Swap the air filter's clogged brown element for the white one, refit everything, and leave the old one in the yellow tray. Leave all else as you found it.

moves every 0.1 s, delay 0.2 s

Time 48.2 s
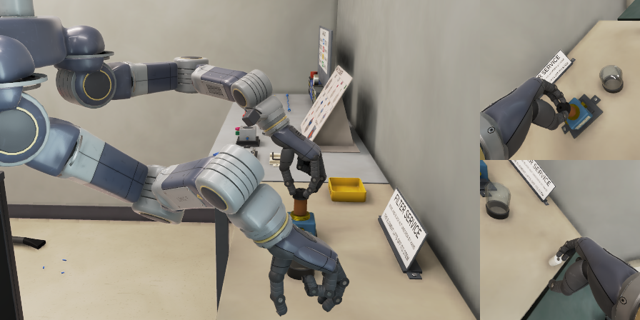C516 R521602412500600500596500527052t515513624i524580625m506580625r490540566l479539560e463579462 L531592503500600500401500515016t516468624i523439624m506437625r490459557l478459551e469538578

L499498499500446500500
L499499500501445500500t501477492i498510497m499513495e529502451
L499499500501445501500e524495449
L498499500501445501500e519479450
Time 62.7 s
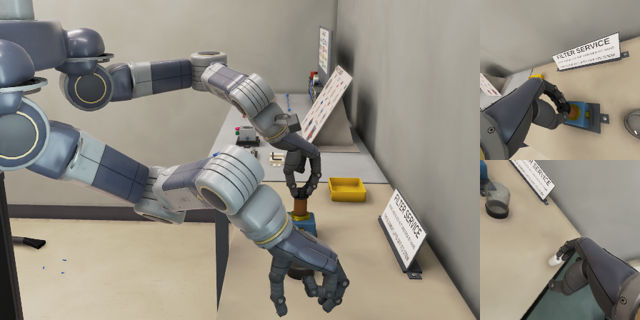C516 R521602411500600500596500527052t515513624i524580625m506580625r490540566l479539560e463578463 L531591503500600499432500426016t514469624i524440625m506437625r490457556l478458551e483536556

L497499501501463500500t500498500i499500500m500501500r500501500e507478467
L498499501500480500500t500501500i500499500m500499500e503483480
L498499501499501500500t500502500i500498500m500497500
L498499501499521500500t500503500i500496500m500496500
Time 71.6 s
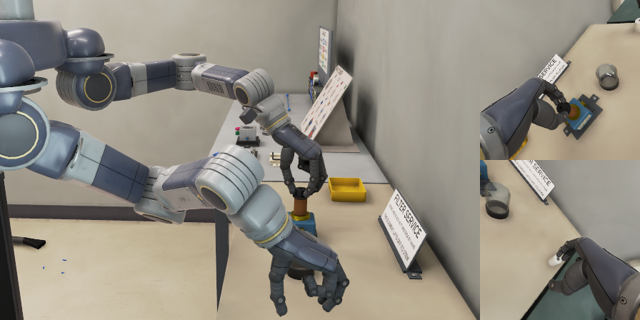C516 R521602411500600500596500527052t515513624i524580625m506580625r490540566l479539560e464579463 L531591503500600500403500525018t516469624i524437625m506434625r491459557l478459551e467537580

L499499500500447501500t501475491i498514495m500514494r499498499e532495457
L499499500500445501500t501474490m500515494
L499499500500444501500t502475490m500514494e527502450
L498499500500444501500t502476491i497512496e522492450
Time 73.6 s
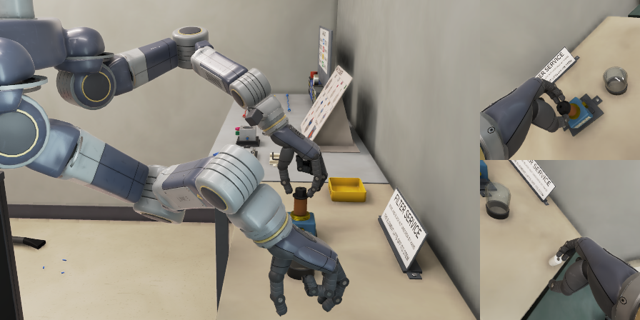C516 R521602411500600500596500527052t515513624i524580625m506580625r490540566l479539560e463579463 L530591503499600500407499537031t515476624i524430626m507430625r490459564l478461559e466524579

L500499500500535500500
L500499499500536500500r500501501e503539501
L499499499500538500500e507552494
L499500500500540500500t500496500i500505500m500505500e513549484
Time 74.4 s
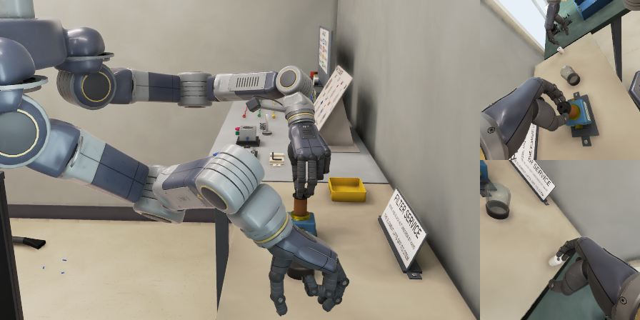C516 R521602412500600500596500527052t515513624i524580625m506580625r490540566l479539560e463579463 L531591504500600499499501600023t515472624i524435626m507434626r490460566l478461559e472550574

L498499500501505500500t500492498i499504499m500505498
L498499501500485499500t502477492i498511496m499512495r500499498l501500498e492499512
L499500501500466499500t505464484i497518493m499519491r500500497
L499500500501454500500t505469487i498515494m499514493r500500497l501500497e476496529
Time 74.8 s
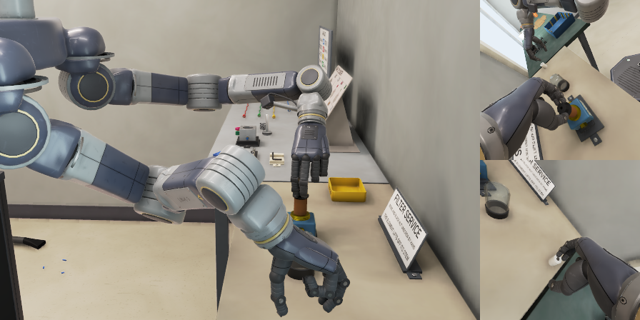C516 R521602411500600500596500527052t515513624i524580625m506580625r490540566l479539560e463579463 L531591503500600500511500599018t514470624i523438625m506437625r490460565l479461559e474549571

L499499500500452500500i498517493m499513494r500500497
L498499500500455500500t505473489i498516494m499512495r500500497l501500498
L498499499500458500500t504477491i498513495m500510496r500500497l500500498e491478511
L498499499500459500500t504481493i498511496m500508497l500500498e497479505
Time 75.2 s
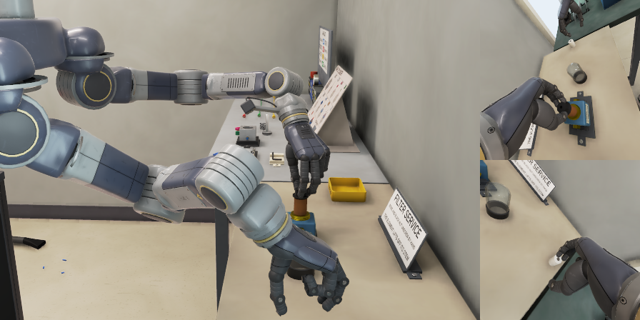C516 R521602411500600500596500527052t515513624i524580625m506580625r490540566l479539560e463579463 L531591504500600500447500585015t514469623i524438625m505439624r490460561l479461556e465546582

L498499499500460499500t504484495i498510497m500506498r500499497l500500498
L498500499501459500500t504487496i498508497m500505498l500499498
L499499499501457500500t503488497i498508498r500499498l500499498
L499499499500455500500t503489497i498509497r500499498
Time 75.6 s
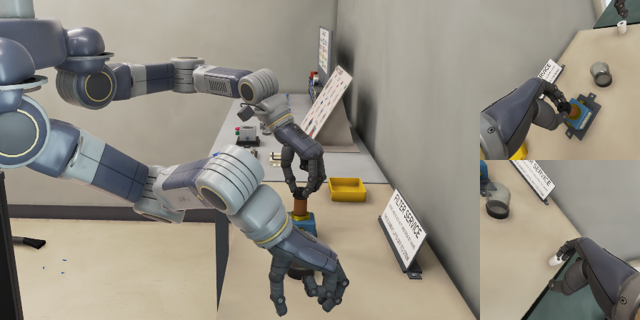C516 R521602411500600500596500527052t515513624i524580625m506580625r490540566l479539560e463579463 L531591504500600500408500540016t514469624i524437625m506438625r490459558l479460553e465538582

L499499499500451500500t503484496i498512497m500507498l500499499e528493467
L499499499501447500500t503482494i498512496r500499499l500499499
L499499499501444500500r500498499e532499451
L499500499501443500500t503484495i499510497m500505498e528500449
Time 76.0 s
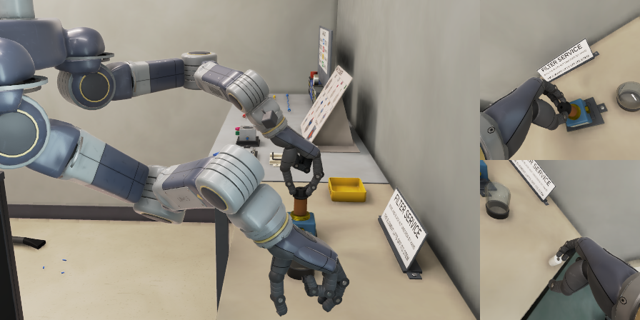C516 R521602411500600500596500527052t515513624i524580625m506580625r490540566l479539560e463579463 L531591504499600499408499460016t515470624i524438625m506439625r490458556l478459551e476536569

L498500499502444500500t503486495i499508497e523489448
L498500499502446500500t502489497i499507498m500503499e517474448
L499499499501456500500t501496499i499503499m500501499e510474458
L499499499500470500500t500501500i499500500m500499500e505483471
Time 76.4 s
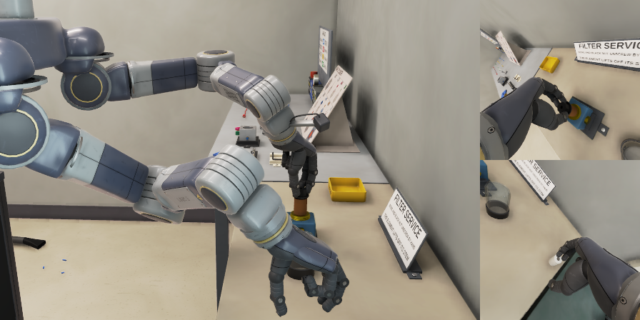C516 R521602411500600500596500527052t515513624i524580625m506580625r490540566l479539560e463579463 L531591504499600500458500409016t515470624i524438625m506439625r490457556l478459551e486530548

L499499500500485500500t500502500i499498500m500499500
L499499500t500503500i500497500m500498500
Lt500504500i500496500m500496500
L499499500500500499500t500505500i500495500m500493500r500502503l501502502
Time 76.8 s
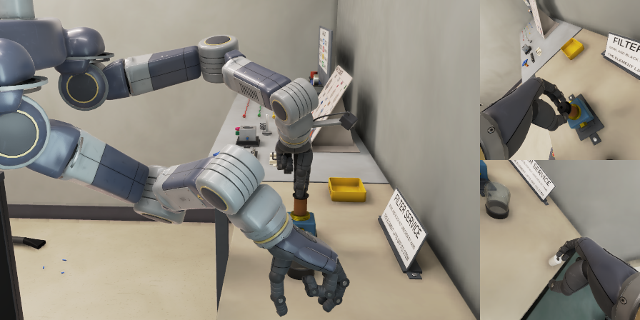C516 R521602411500600500596500527052t515513624i524580625m506580625r490540566l479539560e463579463 L531591503499600500485500401021t514472624i524435625m506437625r490457556l478459551e487526541

Lt500503500r500501503l501502505
L499499500500500500500r500502506l500501504
Lt501500500r500501504l500500502
L499500500500501500500l500500502e500497498
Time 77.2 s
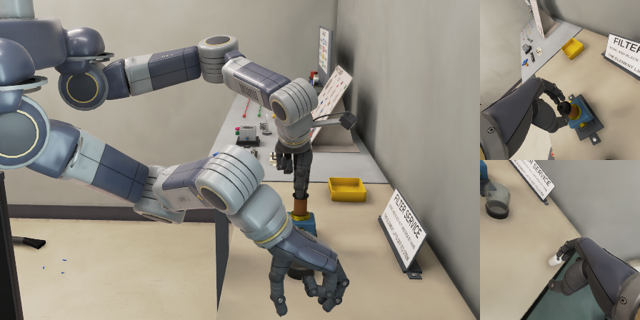C516 R521602411500600500596500527052t515513624i524580625m506580625r490540566l479539560e463579463 L531591503500600500485500401031t514476624i524431626m506430625r490459560l479460555e487526541

L499500500500508500500r500500502e497486501
L499499500500519500500l500500502
L499499501500534500500r500500502e491483521
L499499501500547500500r499500502l500500502
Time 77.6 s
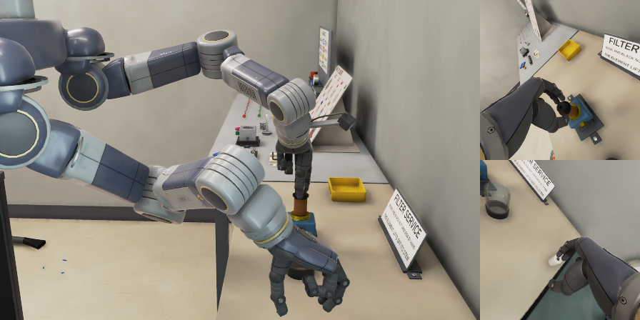C516 R521602411500600500596500527052t515513624i524580625m506580625r490540566l479539560e463579463 L531591503500600500472500404031t515476624i524431626m506430625r491459563l478461557e486522543

L499499501500554500500
L498499500499555500500r500500502l501500501
L498499500499555500500e475500547
L499499500500555500500
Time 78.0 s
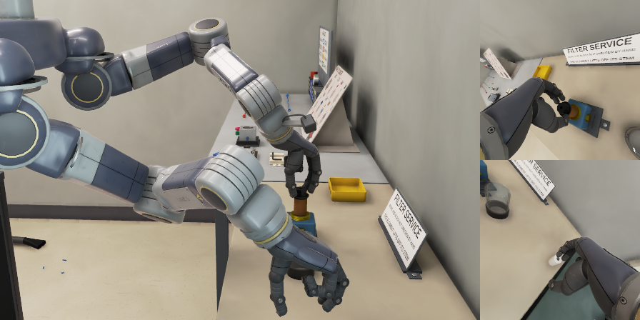C516 R521602411500600500596500527052t515513624i524580625m506580625r490540566l479539560e463579463 L531591503499600500413500450031t515476624i524431626m506430625r490459565l478461559e478517560

L499499499499550499500e474506538
L499500500499543500500
L500499500499539500500
L501499500499537500500
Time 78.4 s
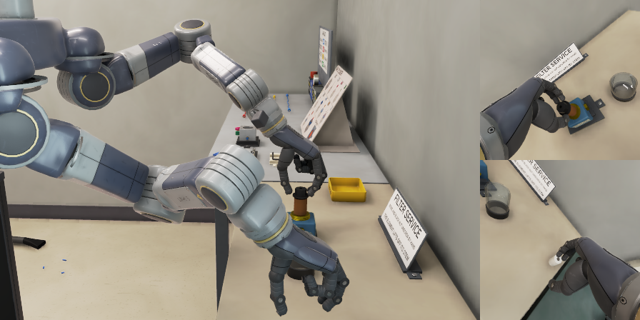C516 R521602411500600500596500527052t515513624i524580625m506580625r490540566l479539560e463579463 L530591504499600501402499522031t515476624i524431626m506430625r490459566l479460559e468519576

L500499500499535499500e493521512
L500499500500535499500t500498501i500504500m500503501
L499499499500537499500t500496501i500505500m500504501e502550505
L499499499500539500500t500496500i500506500m500505500e508560496
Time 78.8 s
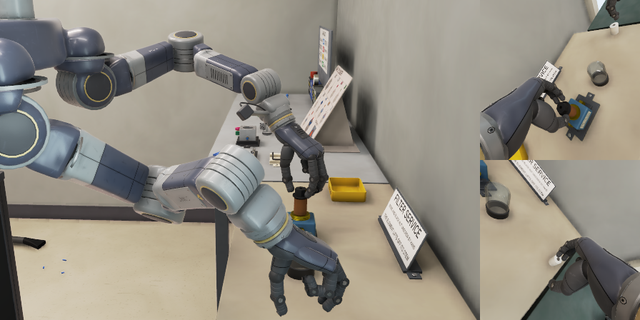C516 R521602411500600500596500527052t515513624i524580625m506580625r490540566l479539560e463579463 L531591504500600500427500569030t515476624i524431626m506431625r490459566l479460559e464528582

L499500500500538500500t500494500i500505500m500506500e513552485
L499501499501533500500t500493498i500503499m500504498r500500499
L498500499501522499500t501483495i499508497m500507497r500500497l500500498
L498500499500503499500t503470487i498515494m499513493
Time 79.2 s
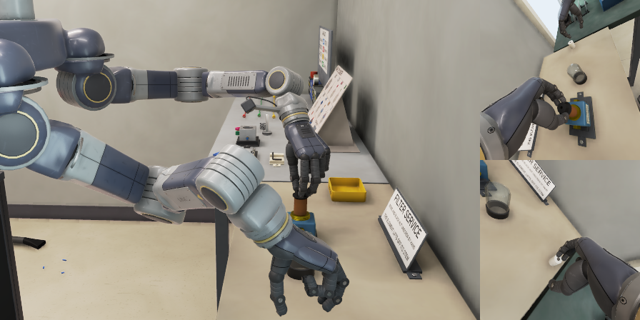C516 R521602411500600500596500527052t515513624i524580625m506580625r490540566l479539560e463579463 L531591503500600500473500596019t516471625i524437626m506437625r490459566l479460559e468548578

L498499499500484500500t504464483i497518493m499516492r500500497l500500497
L498499500501470500500t505462481i496519492m499516492r500500497
L499499499501462500500t506461479i496520492m500518491r500500497l501499498
L499499499500459500500t505464481i497519492m500517492r500500497l501499498
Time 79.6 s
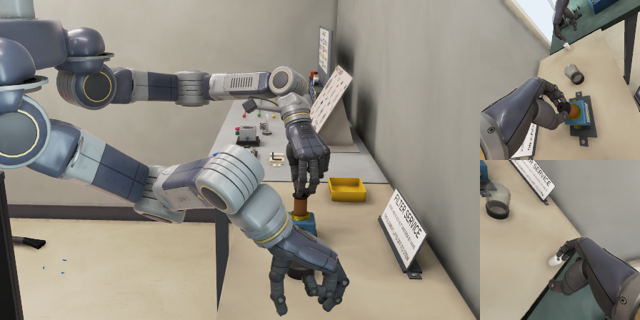C516 R521602412500600500596500527052t515513624i524580625m506580625r490540566l479539560e463579463 L531591504500600500457500590014t515468623i524438625m505438624r490459562l479460556e466547581

L499499499500460500500t505466484i497518493m500515493r500500497l500499498
L499499499500460500500t504470486i497515494m500514493l500500498
L500499499501459500500t504474489i497513495m502511495r500499497l500500498
L500499499500457500500t503477491i498512496m502510496l500499498
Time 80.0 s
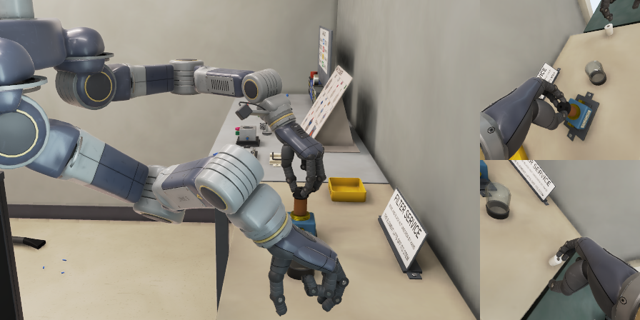C516 R521602411500600500596500527052t515513624i524580625m506580625r490540566l479539560e463579463 L530591504500600500410500544014t515467623i524438625m504439624r490459558l479459553e464539583

L500499499500454500500t502479492i498511496m501509496
L500499499500450501500t502480492m500508496r499499499l500499499e529493466
L500499499500446501500t502481493m500508497
L500499499500444500500t502479492r499498499e531499450
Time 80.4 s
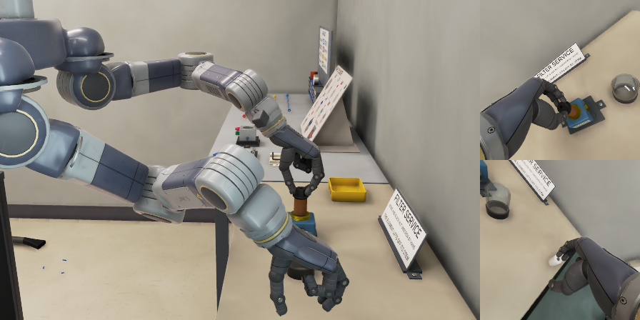C516 R521602411500600500596500527052t515513624i524580625m506580625r490540566l479539560e463579463 L531591504500600500401500485015t515468624i524438625m506438624r490458556l478458551e474535573

L499499500500443500500t503474489i497513495m500510495e527498448
L499499500501443501500t504471488i497515495m500512494e521485449
L499499500501447501500t504470487i497516494m500513494e515475451
L499499500500459500500t504469486m500514494e508476463
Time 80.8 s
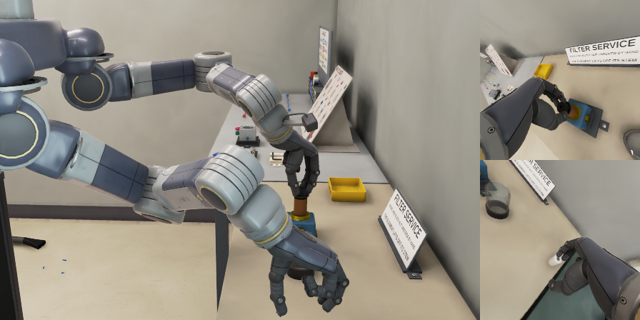C516 R521602411500600500596500527052t515513624i524580625m506580625r490540566l479539560e463579463 L531591503500600500444500417015t515468623i524438625m506438624r490457556l478458551e485533552

L499498500500473500500e503483476
L499497501500487501500t504471487m500513494e501488486
L499497501t504472488i497515494
Lt504474489m500512494
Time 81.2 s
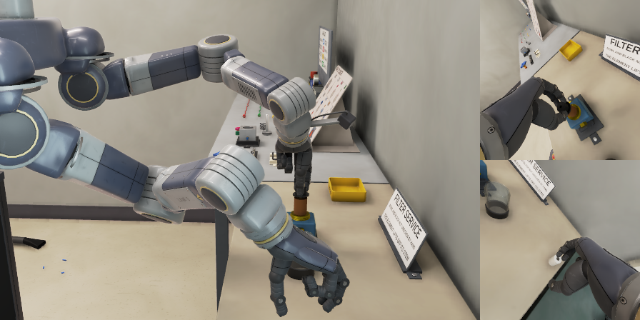C516 R521602411500600500596500527052t515513624i524580625m506580625r490540566l479539560e463579463 L531590503500600500485500401014t514467623i524438625m506438625r490457556l478458551e487524541

L499499500500500500500t504475490i497514495
Lm499511495
Lt504476490i497513495
L499498500500501500500t504478492i497512496m500510496e499496499
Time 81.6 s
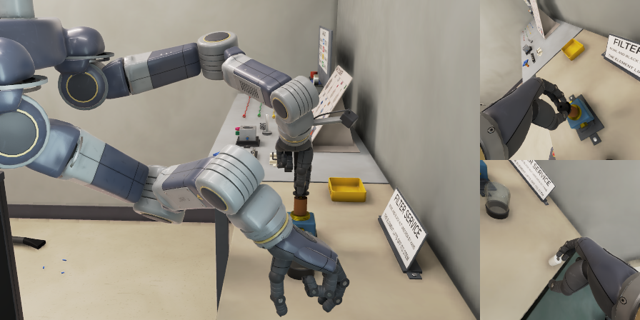C516 R521602411500600500596500527052t515513624i524580625m506580625r490540566l479539560e463579463 L531590503500600500485500401015t515467623i525438625m506438625r490457556l478458551e487524540

L498494500500506500500t503481493i497511496m501508496e497488501
L498489501500512500500t503482494i497510496m501507497e494480505
L499487503500516500500t502484495m500507497e492480511
L499487507500517500500t502485495i498510497m500507497e492485516
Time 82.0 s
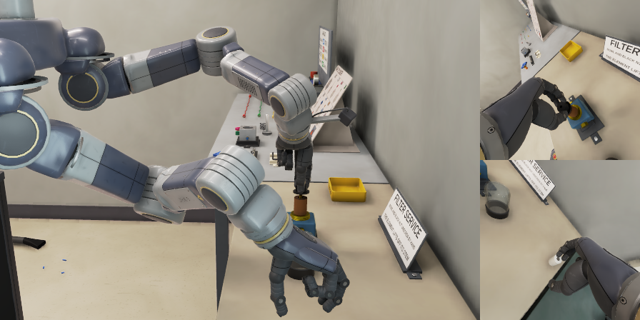C516 R521602411500600500596500527052t515513624i524580625m506580625r490540566l479539560e463579463 L531588503500600500476500403015t516468623i524437625m506438625r490457556l478458551e485519541

L500492515500518500500m500506497
L501496523499518500500t502485496
L501498529499518500500t502486496i498509497m500506498
L501499533500519500500m500505498
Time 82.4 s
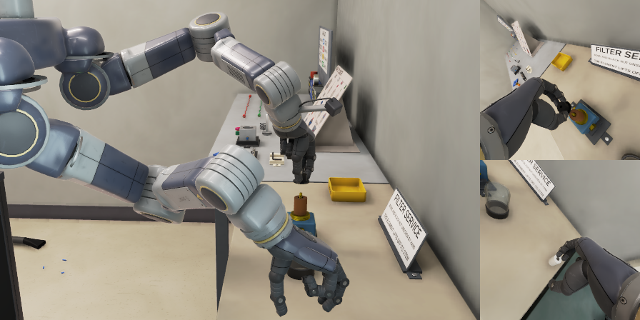C516 R521602411500600500596500527052t515513624i524580625m506580625r490540566l479539560e463578463 L531584509500600500451500413016t516468623i524437625m506438624r490457556l478458551e481513552

L501501534500519500500e479504540
L501502532500518500500t501486496e479515541
L501505529500518500500e479521539
L501508526500518499500e479523535
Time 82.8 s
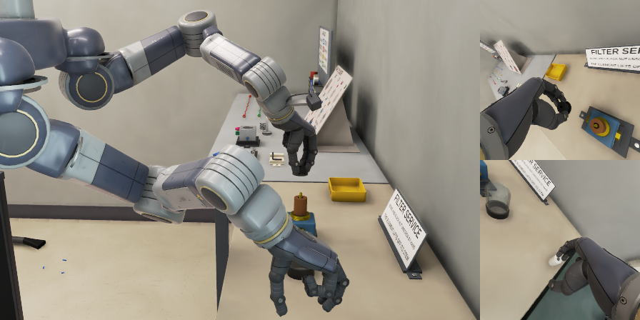C516 R521602411500600500596500527052t515513624i524580625m506580625r490540566l479539560e463579463 L532585524499600500429500430016t516468624i524437625m506438624r490457556l478458551e472515569

L501513521500518499500e479524531
L500517517500518500500e481521524
L499522511500518500500e483518519
L499527507500518500500e486517515
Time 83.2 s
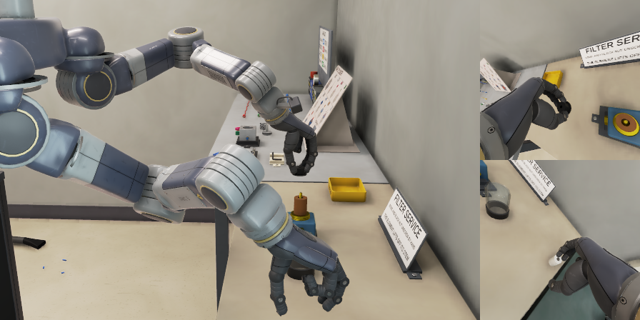C516 R521602412500600500596500527052t515513624i524580625m506580625r490540566l479539560e463579463 L533590534500600500412500452016t515468624i524438625m506438624r490457556l478458551e463524583

L499531503500518500500e490518511
L499533501500518499500e491519509
L499534499500518499500e493518506
L499532499500516500500
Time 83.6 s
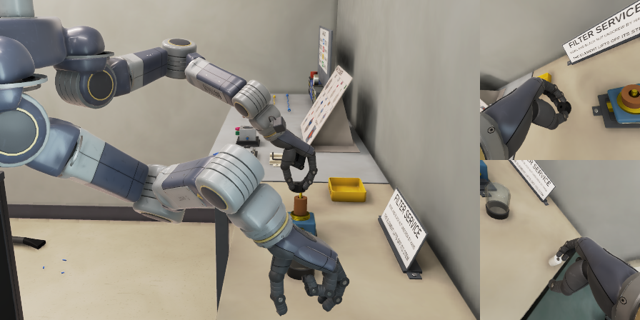C516 R521602412500600500596500527052t515513624i524580625m506580625r490540566l479539560e463578463 L533603536500600500403500478016t515468624i524438625m506438624r490457556l478458551e457532588

L499524499500512500500
L499517500500508500500
L499512500
L499509499t501491497i498506498m500503499
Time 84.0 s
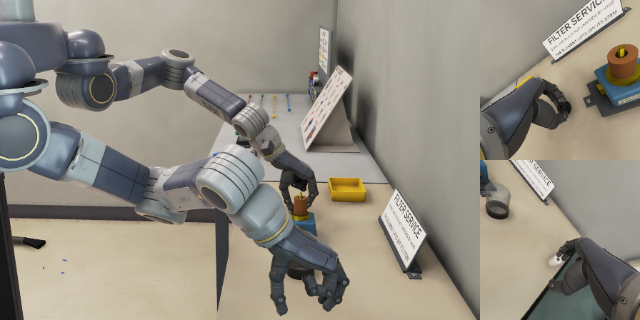C516 R521602412500600500596500527052t515513624i524580625m506580625r490540566l479539560e464579463 L533615536500600500400500497016t515468624i524438625m506438624r490457556l478458551e455538590

Lt500497500i499502500m500501500
L499501499t500501500i500499500m500499500
Lt500502500i500498500m500498500
Lt500503500i500497500m500496500
